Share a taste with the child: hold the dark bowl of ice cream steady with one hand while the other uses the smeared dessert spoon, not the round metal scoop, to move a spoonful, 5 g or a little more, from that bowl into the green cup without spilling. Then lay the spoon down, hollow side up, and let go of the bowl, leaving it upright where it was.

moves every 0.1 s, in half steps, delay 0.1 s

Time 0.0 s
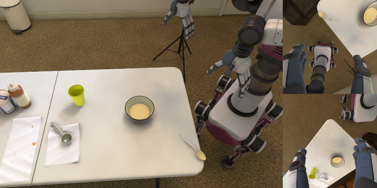C553 R546657473500600500575500434126t500425645i523574647m500574647r477574647e601549444 L586656387500600500425500566126t500576645i523426647m500426647r477426647e657581354

hold
Ri500503499r500503499
Ri500511495r500511495
Ri500517491r500517491
Ri500521487r500521487
Ri500517489r500517489
Ri500512492r500512492
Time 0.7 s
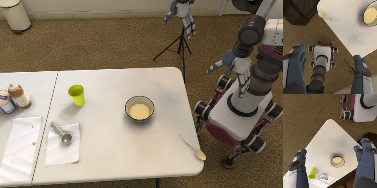C553 R546657473500600500575500434126t500425645i523592637m500574647r477592637e601549444 L586656387500600500425500566126t500576645i523426647m500426647r477426647e657581354

Ri500508494r500508494
hold
Rt500501500m500499500 Lt500499500i500501500m500501500r500501500
Rt500509500m500491500 L502500494501498503500t500491500i500509500m500509500r500509500
Rt500512500m500488500 L503500486502498505500t500488500i500512500m500512500r500512500
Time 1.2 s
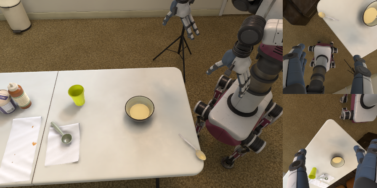C553 R546657473500600500575500434126t500425645i523602629m500573647r477602629e601549444 L586656387500600500425500566126t500575645i523427647m500427647r477427647e657581354

Rt500511500m500489500 L506500472507494511500t500489500i500511500m500511500r500511500
Rt500509499m500490499 L507500458511492517500t500491500i500511500m500511500r500511500
Rt500508499m500489499 L511500442515488523500t500493500i500511500m500511500r500511500
Rt500507500m500489500 L513502432517486528500t500494500i500511500m500511500r500511500
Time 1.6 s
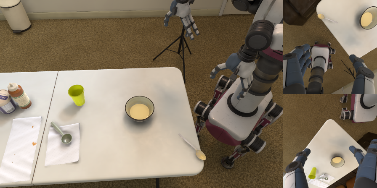C553 R546657473500600500575500434102t500438645i523603629m500558647r477603629e601549444 L587656380490599505422489562103t500562646i523442647m500442647r477442647e666582345

Rt500506500m500488500 L515502427518486531500t500494500i500511500m500511500r500511500
Rt500507500m500487495 L516500425518486531500t500493500i500511500m500511500r500511500
Rt500508500m500488492 L515502427518484531500t500492499i500511500m500511500r500511500
Rt500509500m500487485 L513502426518484531500t500491499i500511500m500511500r500511500
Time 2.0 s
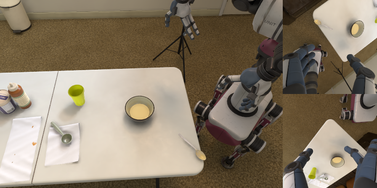C553 R546657473500600500575500434079t500445645i523603629m500542644r477603629e601549444 L590656365468593516421464550083t500556646i523455647m500455647r477455647e685588331

Rt500509499m500489488 L515502427518486531500t500490500i500512500m500512500r500512500
Rt500509495m500490492 L515502427518486531500t500490500i500512500m500512500r500512500
Rt500509492m500490497 L513502432517486528500t500490500i500512500m500512500r500512500
Rt500509489m500494499 L510502440516488525500t500490500i500506500m500506500r500506500
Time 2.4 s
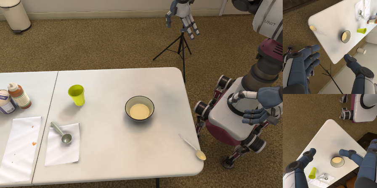C553 R547657473500600500575500434055t500455643i523603629m500528631r477603629e601549444 L592656350446581523427441536059t500545645i523468647m500468647r477468647e703598323

Rt500513487m500495500 L507502453512490519500t500489500i500505500m500505500r500505500
Rt500511490m500495500 L506502468508492514500t500488500
Rt500509494m500496500 L504500484503496508500t500488500
Rt500506498 L502500494t500493499i500505499m500505499r500505499
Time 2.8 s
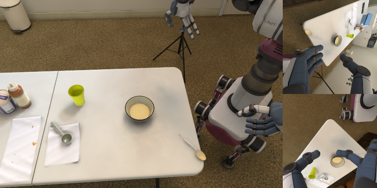C553 R546657473500600500575500434035t500469629i523603629m500522631r477603629e601549444 L593656341435571525433430526042t500534645i523474647m500474647r477474647e710604321

Rt500505500 Li500501500m500501500r500501500
Rt500504501 Lt500497500
Rt500506499i500499501m500494497r500499501 Lt500498500i500498500m500498500r500498500
Rt500504500i500500499m500500501r500500499
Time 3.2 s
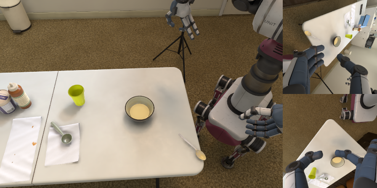C553 R546657473500600500575500434027t500475629i523603629m500520630r477603629e601549444 L594656341434571525434430526034t500528645i523476647m500476647r477476647e710604321

R499502497t500503499i500499501m500495498r500499501
R500506489496504499500t500506498i500496503m500491496r500496503
R500510477493508497500t500501501i500503497m500502501r500503497
R501514464488510498500t500500501i500503497r500503497
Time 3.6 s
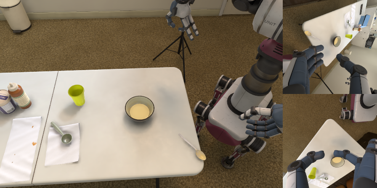C553 R547658471501600498574498433015t500480628i523599632m500513628r477599632e600549444 L594656341434571525434430526034t500527645i523475647m500475647r477475647e710604321

R503518454484514496500
R503520441481518495500i500501499m500504501r500501499
R503524430478522491500
R505524419474524490500e479508499
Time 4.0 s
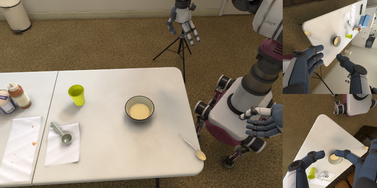C553 R547662460503599487566488426023t500479629i523603629m500519631r477603629e597550444 L594656341434571525434430526034t500527645i523475647m500475647r477475647e710604321

R509524407470528489500e477510498
R511522397467532485500e474510501
R512520389463538479500e470510506
R513516381460542476500e466512506
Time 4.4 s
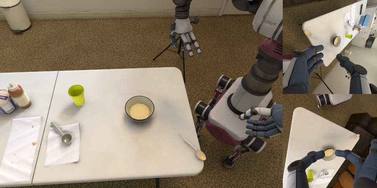C553 R549667440508593465546466418024t500479629i523602629m500520631r477602629e592552443 L594656341434571525434430526034t500527645i523475647m500475647r477475647e710604321

R516508373458544471500e466512506
R517498370454546468500e463512507 L500500500
R515490369454550463500e463516507
R511482369452552456500e461516507
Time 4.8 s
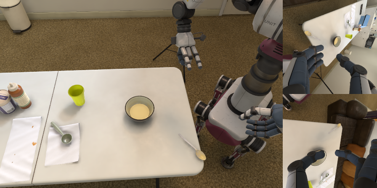C553 R553668413510577437509436424024t500479629i523602629m500520631r477602629e586555444 L594656341434571525434430526034t500527645i523475647m500475647r477475647e710604321

R508472371450554451500e459520508
R504462377450556447500e460520509
R498456388449558442500e460522509
R489450400449560438500e459524508
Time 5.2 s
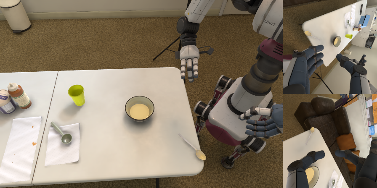C553 R554661386502548412457421456024t500479629i523602629m500520631r477602629e578559445 L593656341434571525434430526034t500527645i523475647m500475647r477475647e710604321

R480448411448562433500e460524509
R474450428448562429500e460526509
R468452443449562427500e462528509
R464458461449562427500e462526509
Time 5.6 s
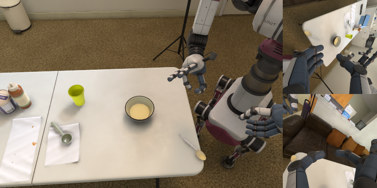C553 R549650368477519405415448510024t500479629i523602629m500520631r477602629e571564447 L594656341434571525434430526034t500527645i523475647m500475647r477475647e710604321

R462466477449562425500e464528510
R460478491452562424500e466528511
R463490503456562425500e468528511
R467502513459562429500
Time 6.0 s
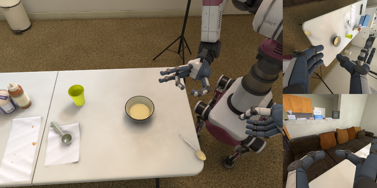C553 R540644364443509418419508558024t500479629i523602629m500520631r477602629e563569450 L593656341434571525434430526034t500527645i523475647m500475647r477475647e710604321

R471514521464562433500
R476526525472562438500e472530506
R483536523482560440500e473536503
R490546522490556441500e474538501
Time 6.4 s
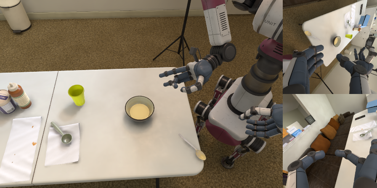C553 R534648369420526446466554577024t500479629i523602629m500520631r477602629e557576451 L593656341434571525434430526034t500527645i523475647m500475647r477475647e710604321

R497552518496552443500e475540497
R508558514502546443500e477544493
R517560506507540443500e477546493
R525556501509534442500e479546494
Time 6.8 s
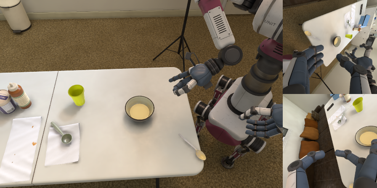C553 R534659373423559475520559579024t500479629i523602629m500520631r477602629e552585450 L594656341434571525434430526034t500527645i523475647m500475647r477475647e710604321

R533550498510530440500e481546495
R539544493507524441500e483546494
R542536490505520442500e484542498
R544526487502516445500e485540499
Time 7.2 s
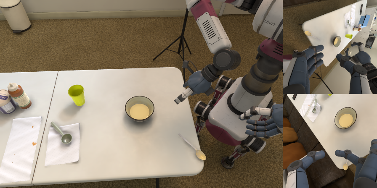C553 R542670372452587493556537574024t500479629i523602629m500520631r477602629e549595449 L593656341434571525434430526034t500527645i523475647m500475647r477475647e710604321

R542518484500514449500
R540514485499512452500
R534504483497510456500
R530498483495508462500
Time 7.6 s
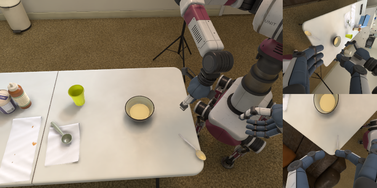C553 R552674369486599496573513567024t500479629i523602629m500520631r477602629e547601448 L593656341434571525434430526034t500527645i523475647m500475647r477475647e710604321

R525496486495506468500
R519496488495506473500
R514496490497504480500
R509496493499502487500
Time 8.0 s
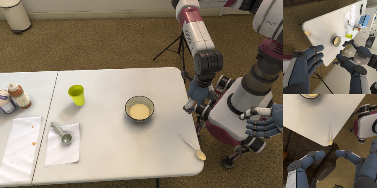C553 R557673366508599493577498563024t500479629i523602629m500520631r477602629e545605449 L593656341434571525434430526034t500527645i523475647m500475647r477475647e710604321

R506498496498502493500
hold
hold
hold
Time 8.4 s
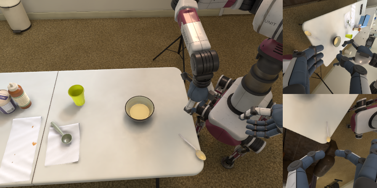C553 R558673365513599492578495563024t500479629i523602629m500520631r477602629e545606449 L593656341434571525434430526034t500527645i523475647m500475647r477475647e710604321

R500504500 L500504500
R500514500e499508497 L500514500502500501500e500514496
R500526500501500498500e495518496 L498526499e498528493
R499538497e491528495 L499538497e497540490
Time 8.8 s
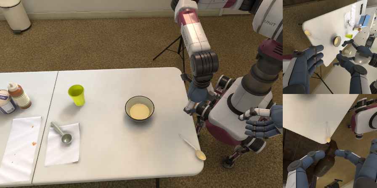C553 R558676366513599493578495563024t500479629i523602629m500520631r477602629e545608448 L593659341434571526434429526034t500527645i523475647m500475647r477475647e710607320

R499548497e489534496 L499546497501500498500e498544489
R498548499e487534495 L498548499e496542488
R499548502e485536494 L500548500e497542486
R500548500503500499500e483538494 L500550500e497544484
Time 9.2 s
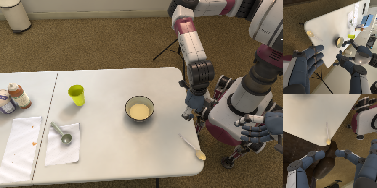C553 R558686365513599493578494563024t500479629i523602629m500520631r477602629e542615447 L593670341435571526433430525034t500527645i523475647m500475647r477475647e709616318

R501548498e481540493 L499548497e496546481
R498550499e479544494 L498548499503500499500e494548481
R500546500e478540496 L498544499e496546481
R500540500e479538494 L500540500e496542481
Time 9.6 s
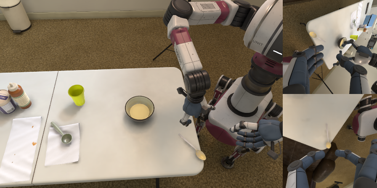C553 R558697365514599494578493563024t500479629i523602629m500520631r477602629e538624446 L593680341435571527433430525034t500527645i523475647m500475647r477475647e708626314

R500542500501500498500e477538493 L500542500e497542480
R500546500e475542493 L500548500e495546479
R500544500e475542493 L498546499e495544479
R500538500e477538493 L500538500e495540479
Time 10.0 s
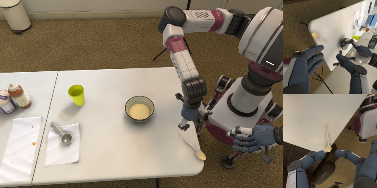C553 R558706365515599494578492562024t500479629i523602629m500520631r477602629e533632445 L593690340435571527433430524034t500527645i523475647m500475647r477475647e708635309

R500538500e476536491 L502538501e495542479
R500542500e474540490 L500542500e494546476
R500544500e473544492 L498544499e494548476
R500538500e475540493 L500538500e495544479
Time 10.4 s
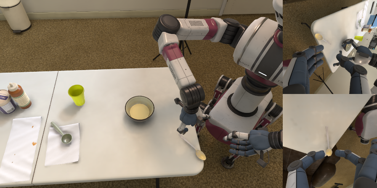C553 R558715365515599494578492563024t500479629i523602629m500520631r477602629e527641443 L593698340435571527433430524034t500527645i523475647m500475647r477475647e707645305

R500534500e478536491 L501534503e495540479
R500536500e478538491 L501536503e495542479
R500534500500500500500e478536491 L500536500500500500500e495542479
R502528501e479534494 L502530501e497540480
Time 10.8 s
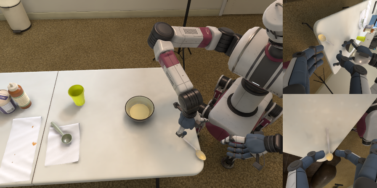C553 R558722365514599494578493562024t500479629i523602629m500520631r477602629e523649442 L593706341435571527433430524034t500527645i523475647m500475647r477475647e706653300

R502524501499498502500e481530495 L501524503497500501500e498538482
R500516500e486520497 L499516502e497526484
R500506500497500501500e494504500 L501504503499500502500e500510494
R500498500 L501498503499500502500e503498499
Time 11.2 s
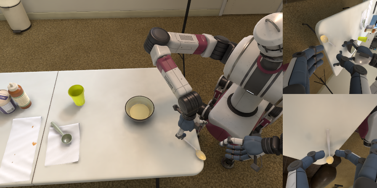C553 R558726365513599493577494563024t500479629i523602629m500520631r477602629e519653441 L593709341435571526433430525034t500527645i523475647m500475647r477475647e705659297

R502496501
L500504500
hold
hold
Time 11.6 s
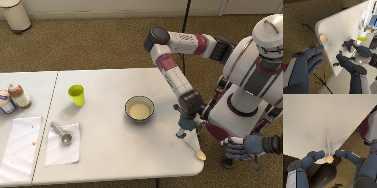C553 R558725365513599492578495563024t500479629i523602629m500520631r477602629e520652442 L593709341434571525434429526034t500527645i523475647m500475647r477475647e705658298

R499506502m500499500
R500516500
R500528500
R502536501
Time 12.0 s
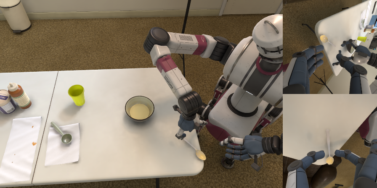C553 R558728365513599492578495563023t500478629i523602629m500519631r477602629e519653441 L593709341434571525434429525034t500527645i523475647m500475647r477475647e705658298

R502544501499502502500
R503550499
R501548498
R500542500
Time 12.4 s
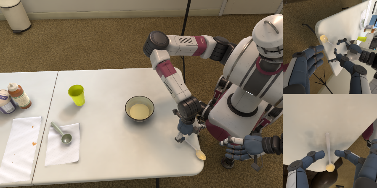C553 R559737365512599492578495562023t500478629i523602629m500519631r477602629e519657439 L593709341434571525434429526034t500527645i523475647m500475647r477475647e705658298

R500532500
R500524500
R500516500
R500510500
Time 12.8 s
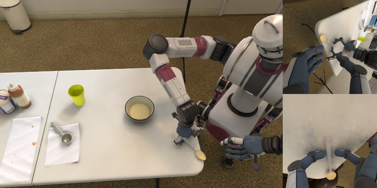C553 R559742365512599492578496562023t500479628i523602629m500519631r477602629e519659438 L593709341434571525434429526034t500527645i523475647m500475647r477475647e705658298

Rt500500501
hold
R501508503503500499500t500500502
hold
Rm500501501
